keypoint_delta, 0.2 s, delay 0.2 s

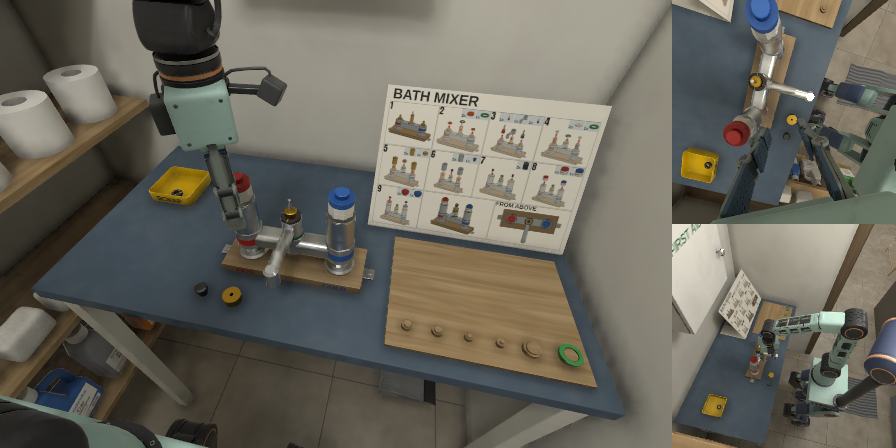R -148 314 345, 0 100 0, 34 0 -94, 47. Base. Camera 528, 1 71 70, 100 -2 0

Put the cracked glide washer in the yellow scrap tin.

R563508552482501488521500511 B500500500
